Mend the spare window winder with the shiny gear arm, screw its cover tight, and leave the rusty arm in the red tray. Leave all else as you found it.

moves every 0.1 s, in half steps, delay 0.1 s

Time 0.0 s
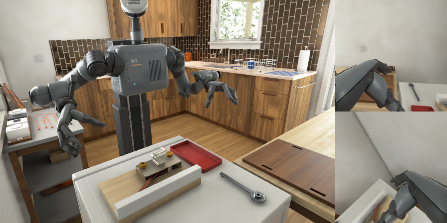C519 R434565392583552480464521409096t517487622i529606624m506607625r482607621e353558494 L552564464484566426423539551096t517513622i529394624m506393625r482393621e527581592

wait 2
Lr501511502
Lr504542495
Lr505564468
Lr504554450
Lr501527455
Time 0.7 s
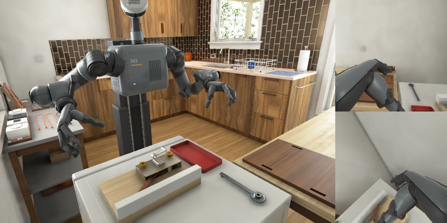C519 R434565392583552480464521409096t517487622i529606624m506607625r482607621e353558494 L552564464484565426423539551096t517513622i529394624m506393625r487447606e527581592

hold
Lr500501492
Lr500500495
Lr500499496
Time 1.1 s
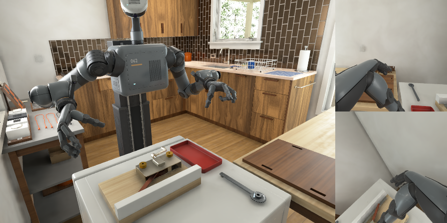C519 R434565392583552480464521409096t517487622i529606624m506607625r482607621e353558494 L552564464484565426423539551096t517513622i529394624m506393625r487461571e527581592

L496498497497502504500
L489494494496504507500
L484490488493506513500
L479486485490508518500
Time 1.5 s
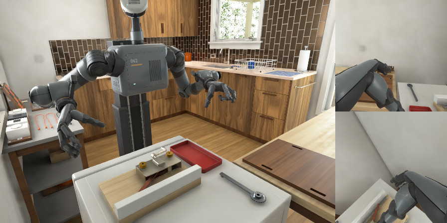C519 R434565392583552480464521409096t517487622i529606624m506607625r482607621e353558494 L550563463480563425423537552096t517513622i529394624m506393625r487460567e527581591

L473482482487510522500
L467476481484512527500e511502488
L466470479483514533500e515502489
L464466478480516539500e515504485
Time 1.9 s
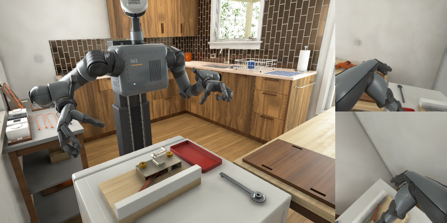C519 R434565392583552480464521409096t517487622i529606624m506607625r482607621e353558494 L544559460466553422421529554096t517513622i529394624m506393625r487460567e528582589

L464458478478518545500e514504481
L466454479480518549500e517504479
L469446481478518555500e517504475
L475444483478520559500e518506473
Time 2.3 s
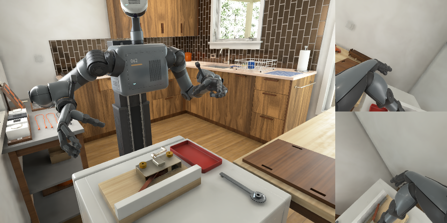C519 R434565392583552480464521409096t517487622i529606624m506607625r482607621e353558494 L535547455440522423422509563096t517513622i529394623m506393625r487460567e533583584

L485440483479520563500e518504471
L495440483481520570500e521504470
L506442483482520576500e521502470
L519446479486520579500e521502466
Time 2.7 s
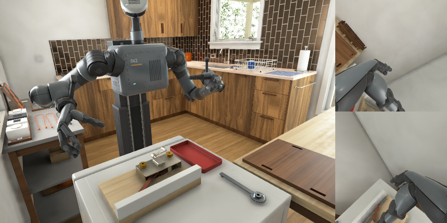C519 R434565392583552480464521409096t517487622i529606624m506607625r482607621e353558494 L531535452429484431433486573096t517513622i529394623m506393625r487460567e536583579

L532452476489520581500e520502463
L543462470492520586500e520500461
L553478462498520587500e522498462
L561494453502518588500e522498462
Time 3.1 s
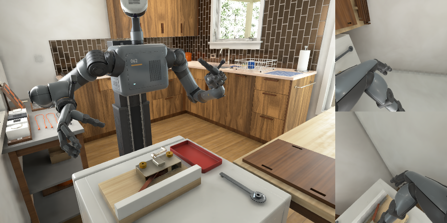C519 R434565392583552480464521409096t517487622i529606624m506607625r482607621e353557494 L540522446448434446468457584096t517513622i529394623m506393625r487460567e542583569

L566510446505516591500e523496460
L568528439511516592500e522494462
L565548432518516592500e522490462
L561566425522516592500e523488460
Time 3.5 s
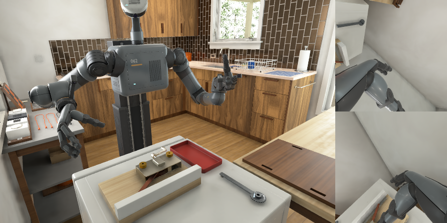C519 R434565392583552480464521409096t517487622i529606624m506607625r482607621e353557494 L555525433493417445514444582096t517513622i529394623m506393625r487460567e547582560

L555584424526512591500e525488460
L547598422530510590500e525486460
L542604425532508591500e525484458
L537608430536504593500
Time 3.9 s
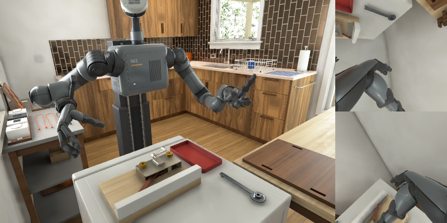C519 R434565392583552480464521409096t517487622i529606624m506607625r482607621e353558494 L567542418532436431553452570096t517513622i529394623m506393625r487460567e550581553

L530610435537502596500
L520604443539498596500e520476451
L508600451541496596500e518474451
L490594459542496593500e518472451
